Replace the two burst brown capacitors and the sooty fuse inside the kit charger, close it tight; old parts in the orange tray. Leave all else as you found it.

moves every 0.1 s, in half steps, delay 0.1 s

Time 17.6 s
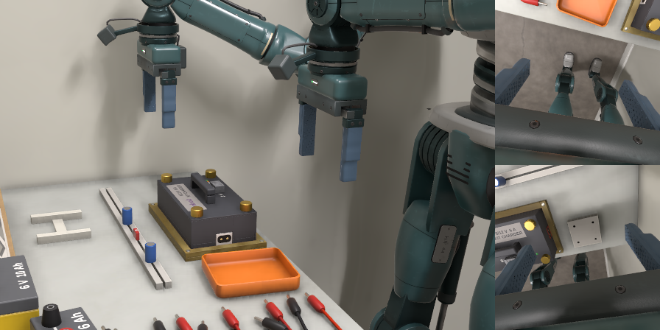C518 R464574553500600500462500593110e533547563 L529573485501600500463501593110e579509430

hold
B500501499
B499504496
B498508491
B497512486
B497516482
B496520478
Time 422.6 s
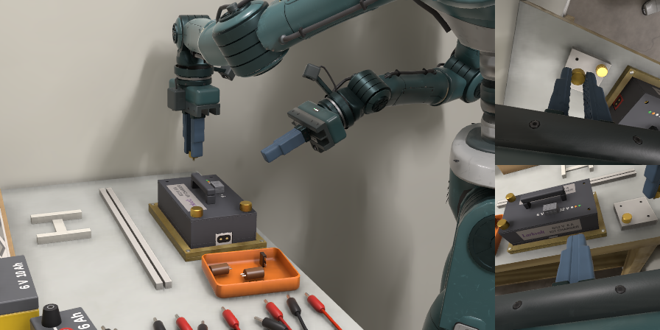C518 R510587543418547466461500592000e612563611 L477591565500600500559500419016e501530493

L514474465500458497500
L521490444501456498500
L525498427500456500500
L529502420498458499500
L529500422498458499500
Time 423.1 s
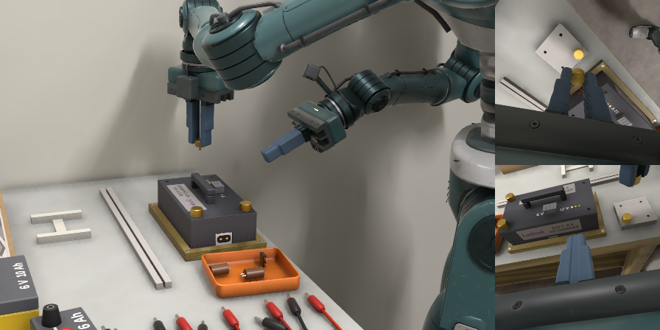C518 R510588543419547466461500592000e612563611 L482586551500600500585500448016e500535476

L522500440500458497500
L515500460500460497500
L507500482498474499500
L502502494
hold
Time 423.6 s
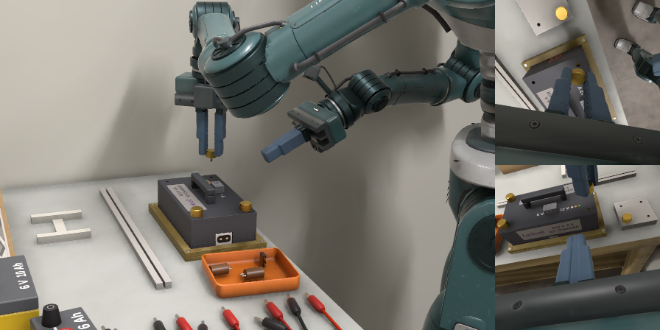C518 R510587543418547466461500592000e612563611 L487586540501600500597499476016e501538467

hold
hold
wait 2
L500510500
L501522498
L503528497
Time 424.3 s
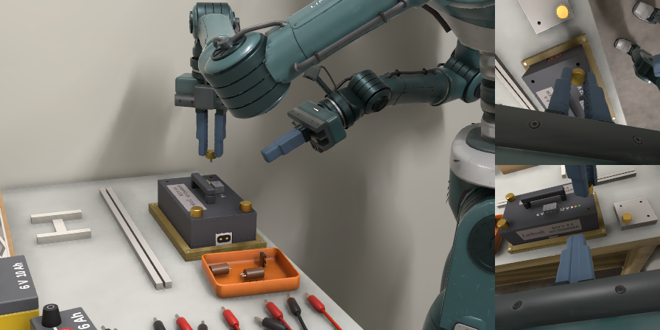C518 R510587543418547466461500592000e612563611 L487588540501600500597499476016e502539467

L501526498
hold
L500506500
L500500500
hold
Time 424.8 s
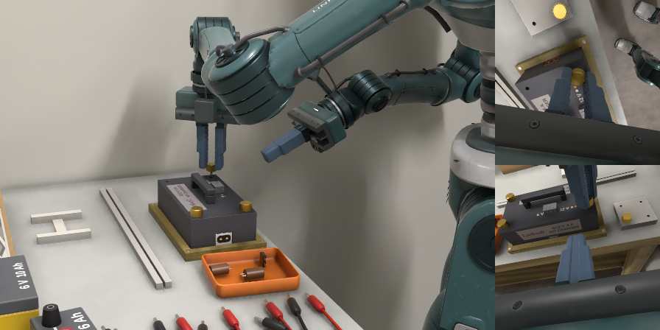C518 R510587543418547466461500592000e612563611 L487592539501600500597499476016e503540466

hold
L500504500
L500506500
L500508500
L500508500
L500510500
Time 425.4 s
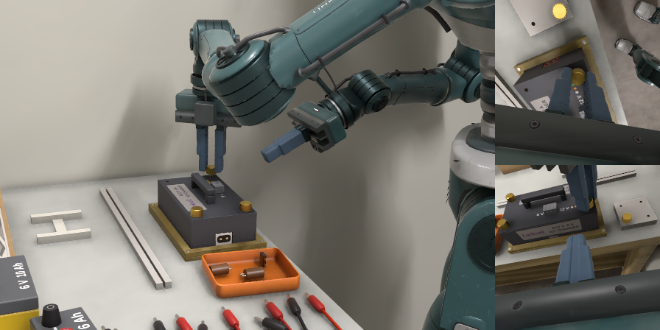C518 R510587543418547466461500592000e612563611 L487593539501600500597499476016e503540466

L500508500
L501506498
L500498500
hold
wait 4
L501496498502544501500
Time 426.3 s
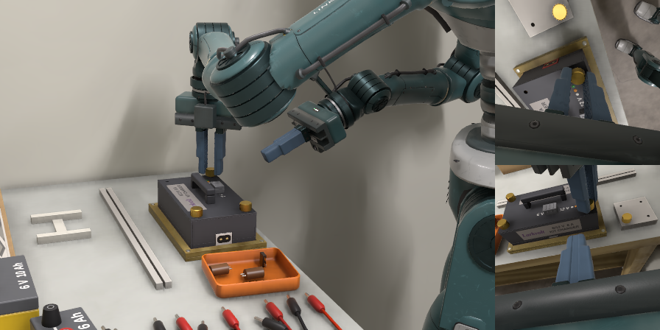C518 R510587543418547466461500592000e612563611 L487594539501600500597499476016e503541467

L503496500502590501500
L503496500500610500500
L503498500499612502500
L503498500502614501500
L504498498500614500500
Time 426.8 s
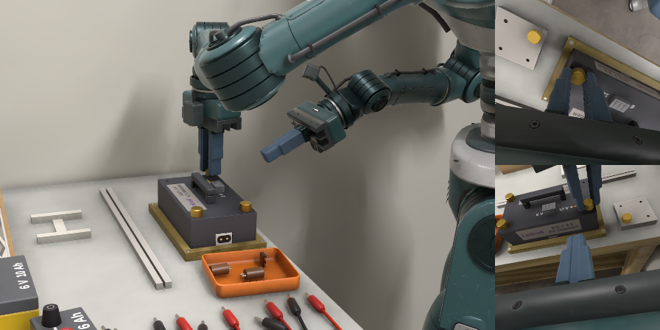C518 R510588543419547466461500592000e612563611 L486594540500600500540500408016e499535466

L504498498500614500500
L504498498500614500500
L504498498500614500500
L505500497500612500500
L505500497500614500500
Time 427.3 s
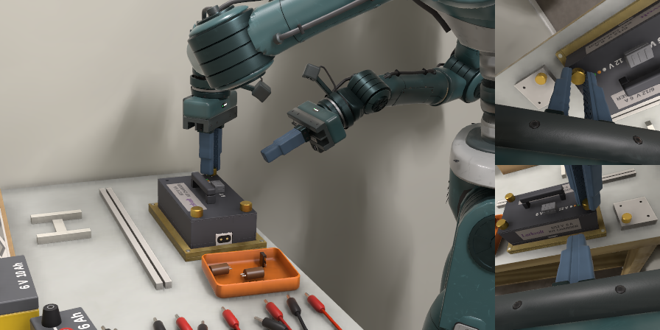C518 R510588543419547466461500592000e612563611 L486594540500600500443500418016e496529466

L504500495500614500500
L504500495500614500500
L504500495500612500500
L504500495500614500500
L502500494500614500500
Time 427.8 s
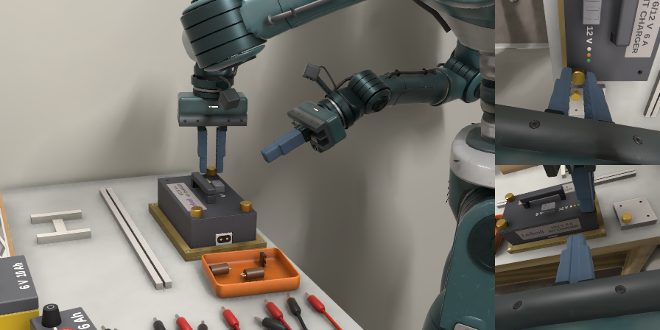C518 R510588543419547466461500592000e612563611 L487594540500600501400500506016e493524466

L501500496497614500500
L501500496497612500500
L503500497499612502500
L501498496500612500500
L503500497500612500500
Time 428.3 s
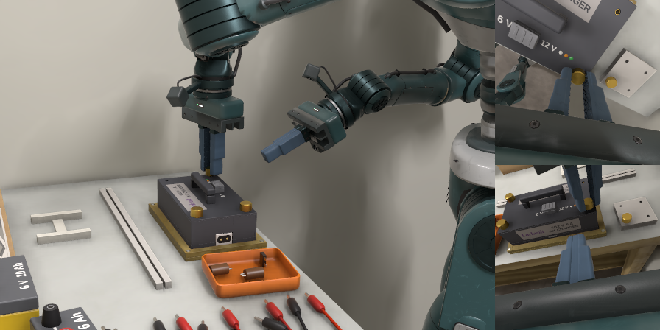C518 R510588543419547466461500592000e612563611 L487594540500600501453500588016e492519467

L501500496499614502500
L501500498499614502500
L501500498500612500500
L501498498502614501500
L501498498502612501500
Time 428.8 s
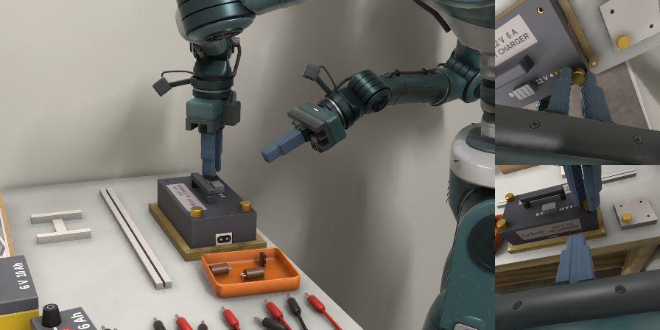C518 R510588543419547466461500592000e612563611 L487594539500600500551500586016e491515468

L501498498502612501500
L501500498500606500510
L503498500500568500500
L502498501
hold
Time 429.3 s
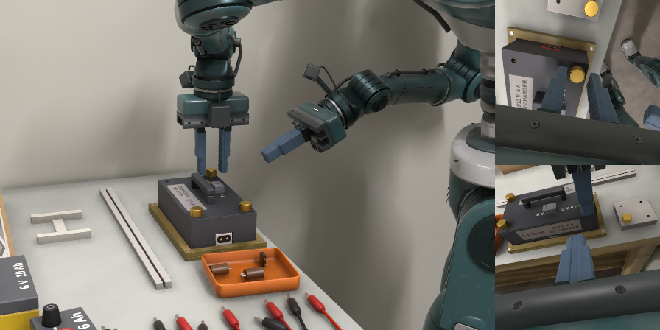C518 R510587543418547466461500592000e612563611 L487593539500600500595500532026e490513469

L500500500501492498500
L500500500501456498500
L498500499498416499500
L498500499498396499500
L500500500500392500500
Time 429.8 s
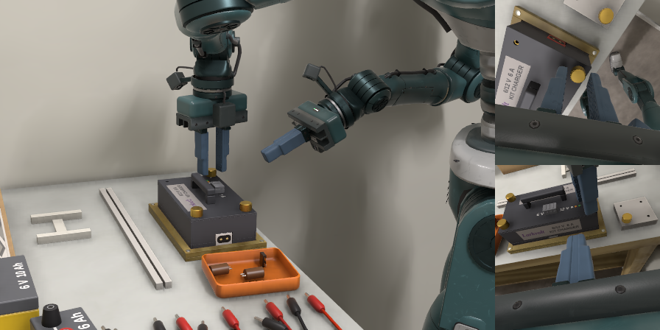C518 R510588543418547466461500592000e612563611 L487593539501600500568500574026e490515468

L500500500500390500500
L500500500498390499500
L500500500498390499500
L502502501500390500500
L499500502500390500500
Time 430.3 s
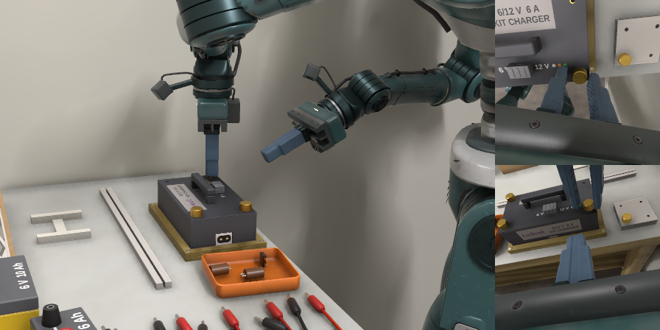C518 R510587543418547466461500592000e612563611 L487594539500600500475500597026e492519468

L500500500501390498500
L500500500500390500500
L500500500500392500500
L500500500498392499500
L500500500500390497500
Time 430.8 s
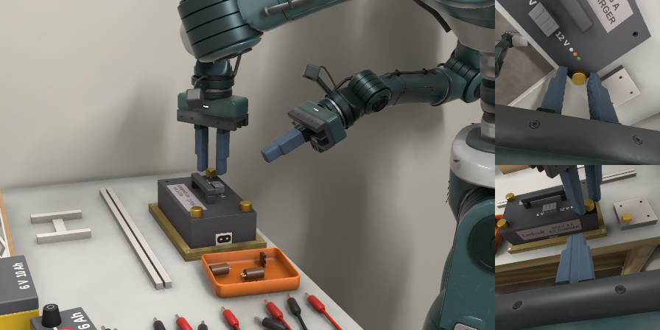C518 R510587543418547466461500592000e612563611 L487594539500600500405500531026e493523466

L500500500501390498500
L500500500500390500500e505510497
L500500500498392499500
L499498502498392499500
L500500500500390500500
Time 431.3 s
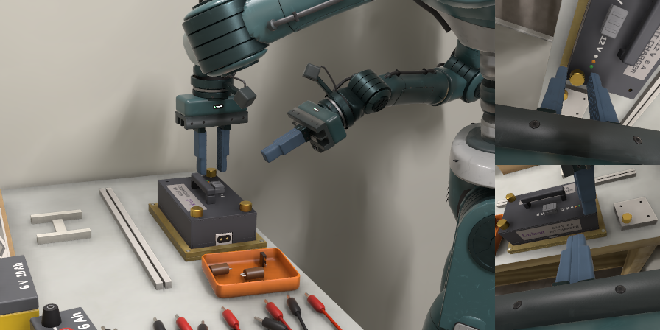C518 R510587543418547466461500592000e612563611 L487593539501600500422501438026e495527466

L500500500500390500500
L500500500498390499500
L500500500498392499500
L500502500500392500500
L500500500500390500500
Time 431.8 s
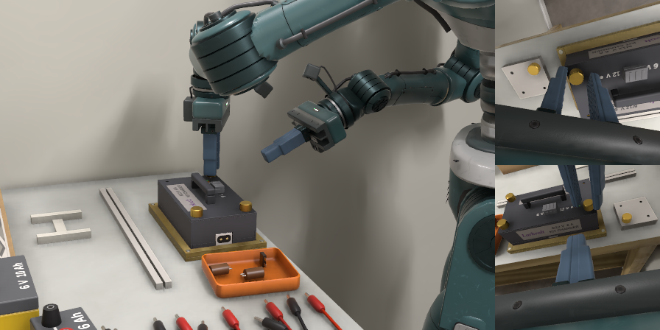C518 R510588543418547466461500592000e612563611 L487594539501600500510500400026e498533466

L500500500500390500500
L500500500500392497500
L500500500501390498500
L500500500500390500500
L500500500498390499500
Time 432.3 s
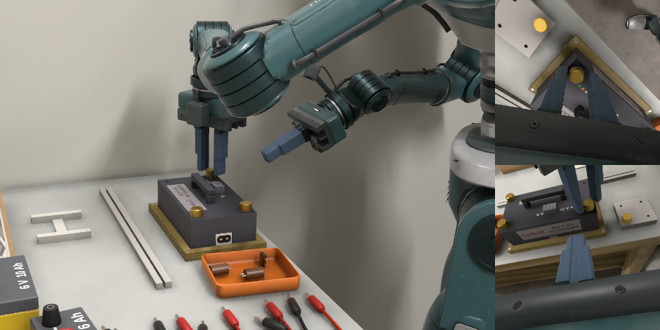C518 R510587543418547466461500592000e612563611 L487594539500600500589500455026e502539466

L500500500498398499500
L500500500500436500500
L500500500500476500500
hold
L500500500500500500484
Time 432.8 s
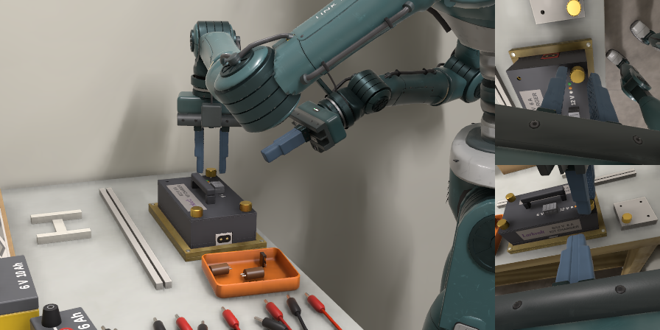C518 R510587543418547466461500592000e612563611 L487594539500600500600500502026e504542467

hold
hold
hold
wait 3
L502500501500544500500
L502500501500588500500
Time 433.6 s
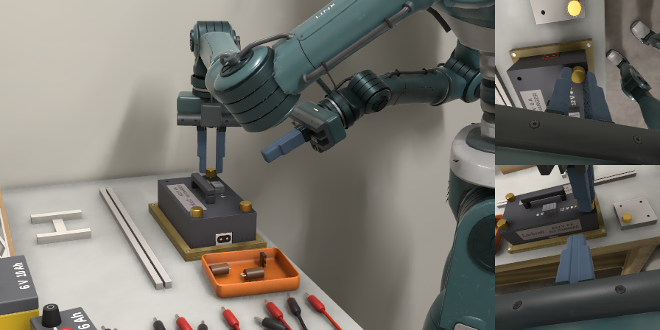C518 R510588543418547466461500592000e612563611 L487593539500600500600500499016e504541466

L502500501500608500500
L503500500500610500500
L503500500502612501500
L503500500502610501500
L504500498500610503500
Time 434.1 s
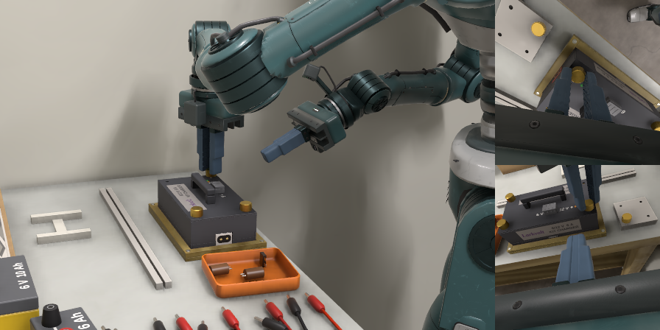C518 R510588543419547466461500592000e612563611 L486593539501600500556500417016e499535466

L506500500500610500500
L504500498500610500500
L505500497500612500500
L505500497500612500500
L505500497500610500500
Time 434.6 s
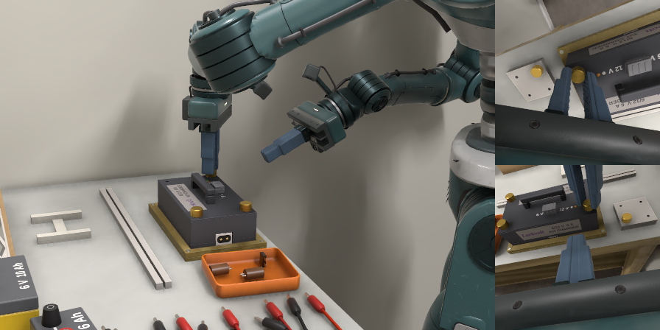C518 R510588543419547466461500592000e612563611 L486593540500600501461500408016e496529466

L507500495500610500500
L505500494497610500500
L505502494497610500500
L505502494497610500500
L504502493499610502500
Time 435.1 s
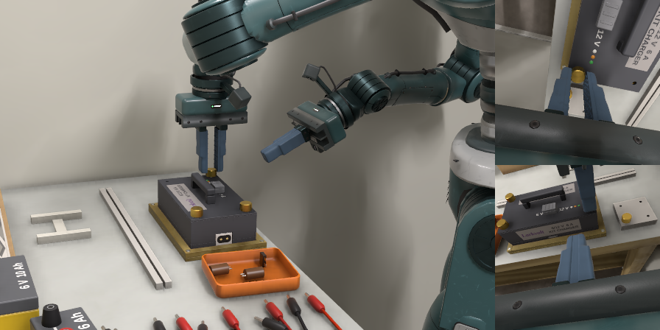C518 R510588543419547466461500592000e612563611 L487593540500600501401501483016e494524466

L502502494499610502500
L502500494497612503500
L502500494497610503500
L501500493499610502500
L500502494499610502500
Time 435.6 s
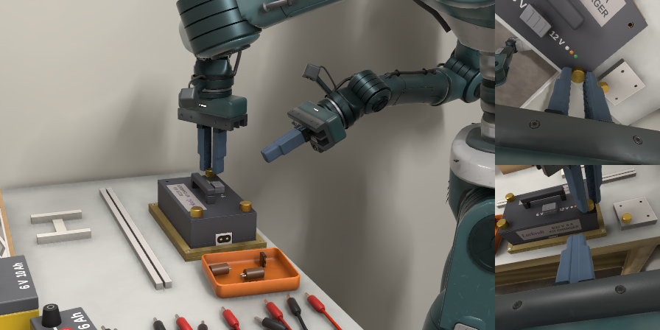C518 R510588543418547466461500592000e612563611 L487593540500600501432500573016e492520467

L500502494499612502500
L501500496499610502500
L501500496499610502500
L501500496500610500500
L501500498500610500500
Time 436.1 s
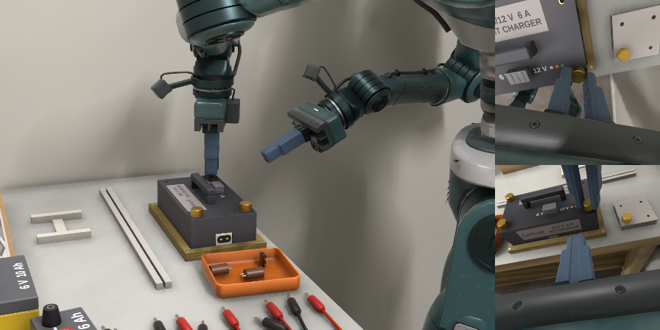C518 R510588543419547466461500592000e612563611 L487593540500600500524500597016e491516468

L501500498502610501500
L501500498502610501500
L501500498500602500510
L501500498499566502500
hold
